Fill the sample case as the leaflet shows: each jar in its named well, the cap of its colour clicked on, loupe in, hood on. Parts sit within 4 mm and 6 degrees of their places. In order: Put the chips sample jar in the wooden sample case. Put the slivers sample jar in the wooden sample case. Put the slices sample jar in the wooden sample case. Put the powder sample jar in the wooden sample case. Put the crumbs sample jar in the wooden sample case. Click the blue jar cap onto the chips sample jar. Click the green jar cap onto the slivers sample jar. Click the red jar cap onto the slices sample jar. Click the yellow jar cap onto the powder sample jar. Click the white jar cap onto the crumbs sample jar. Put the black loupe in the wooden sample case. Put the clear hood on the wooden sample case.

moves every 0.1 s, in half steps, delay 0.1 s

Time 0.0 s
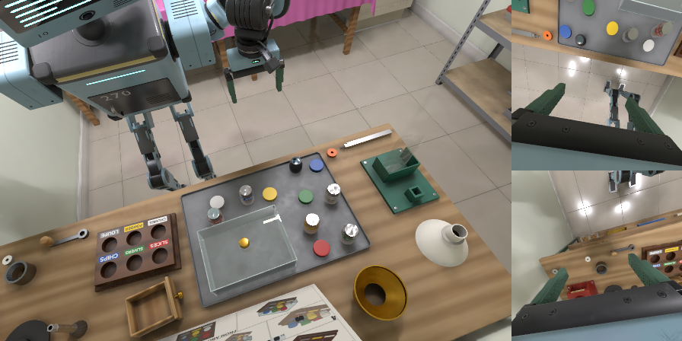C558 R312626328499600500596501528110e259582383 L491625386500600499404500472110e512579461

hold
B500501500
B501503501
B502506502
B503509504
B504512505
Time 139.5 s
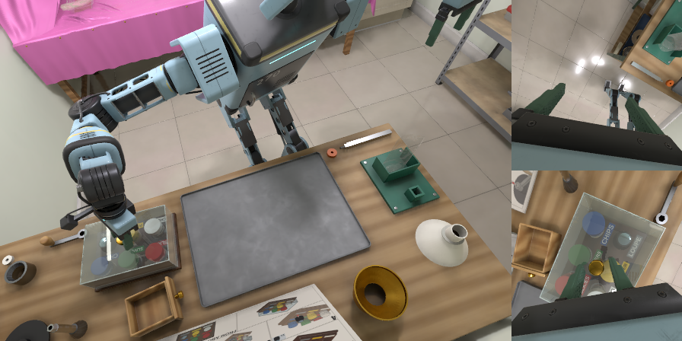C558 R400669306479594474422500562044e375636386 L625625434501600499417500445110e623579511

R501468502
R501448504
R505434509500500500507
R512434523
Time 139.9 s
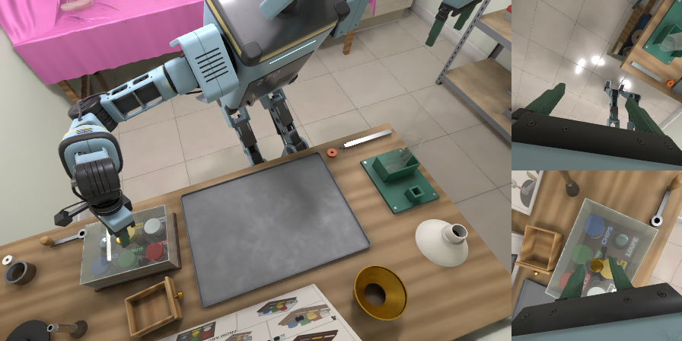C558 R400663306479594474422500562044e376635385 L625625434501600499417500445110e623579511

R521446544500500500521
R529466562e493500517
R534482573500500500511e485492532
R534492573e487488532
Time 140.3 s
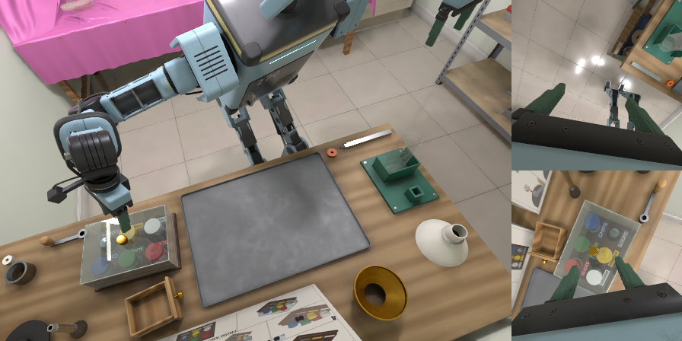C558 R404651315479594473422500562065e376635385 L625625434501600500417500445110e623579511

R530496566502500499504e487484532
R523498549
R515500533
R508498516
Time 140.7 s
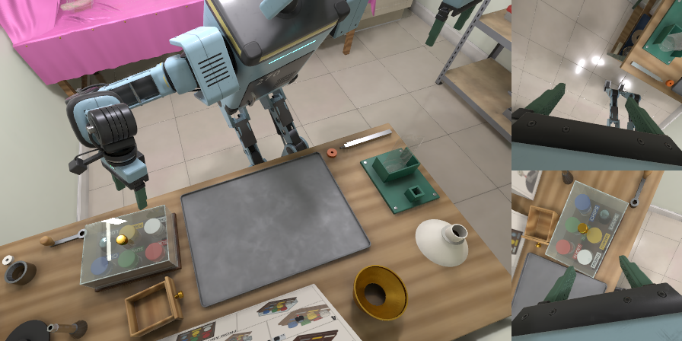C558 R411650329479594473422500562080e373633392 L625625434501600499417500445110e623579511

R504500507e497488505
Re499488503
R501500502
hold
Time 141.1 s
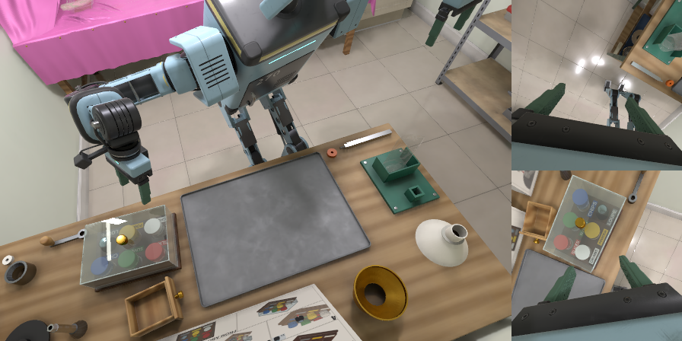C558 R412649331479594474422500562080e372632393 L625625434501600499417500445110e623579511

hold
hold
hold
hold
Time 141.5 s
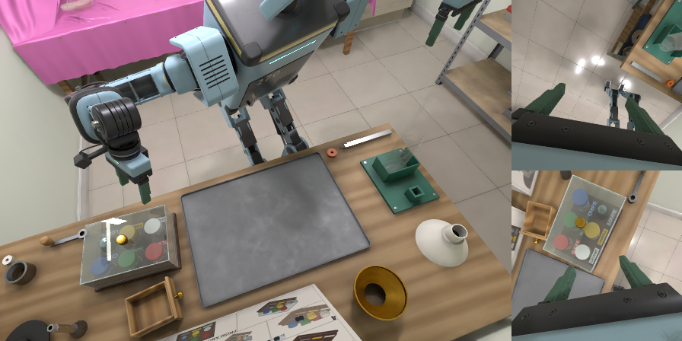C558 R412649331479594474422500562080e372632393 L625625434501600499417500445110e623579511

hold
hold
hold
hold
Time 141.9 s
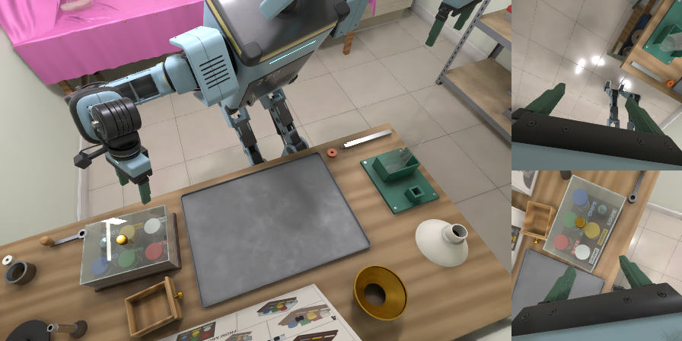C558 R412649331479594474422500562080e372632393 L625625434501600499417500445110e623579511

done
